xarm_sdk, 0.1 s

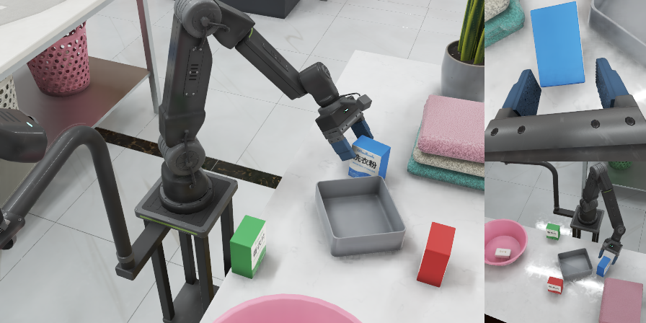R 350 192 77, 63 -17 -76, -26 -97 0, 71. Camera 534 -820 886, -32 69 -65, 91 40 -3
arm.set_servo_cartesian([349.9, 192.3, 76.6, 179.8, -40.5, -14.7])
arm.set_gripper_position(642)

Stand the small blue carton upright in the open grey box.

arm.set_servo_cartesian([378.6, 184.7, 77.1, 180.0, -41.0, -15.4])
arm.set_gripper_position(371)
